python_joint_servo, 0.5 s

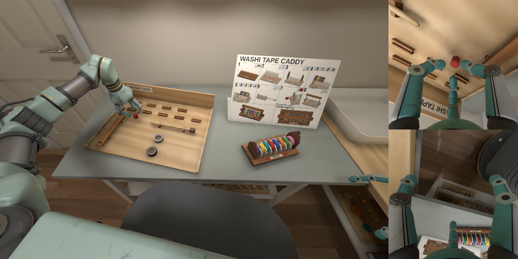R joints 84 94 -85 124 -125 108 85, 303 -470 102, 0 0 -100, 0 100 0, 142, tips 0 -82 147, 71 41 147, -71 41 147. L joints 65 55 -57 80 -138 106 136, 566 414 55, 16 -9 -98, -85 49 -19, 36, tips 0 26 146, 22 -13 147, -22 -13 147. Torso joints 317. Base. Head 12 50. Camera 100 15 548, 63 13 -76, 20 -98 0
right.servo_j([1.474, 1.640, -1.486, 2.166, -2.178, 1.891, 1.492])
right.gripper.move(0.142)
right.move_thumb(0.000, -0.082, 0.147)
right.move_index(0.071, 0.041, 0.147)
right.move_middle(-0.071, 0.041, 0.147)
left.servo_j([1.127, 0.964, -1.002, 1.398, -2.403, 1.847, 2.377])
left.gripper.move(0.036)
left.move_thumb(0.000, 0.026, 0.146)
left.move_index(0.022, -0.013, 0.147)
left.move_middle(-0.022, -0.013, 0.147)
torso.move(0.317)
base.move(0.000, 0.000, 0.000)
head.move(0.203, 0.864)

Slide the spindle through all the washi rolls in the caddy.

left.servo_j([1.079, 0.951, -0.991, 1.377, -2.402, 1.794, 2.386])
left.gripper.move(0.035)
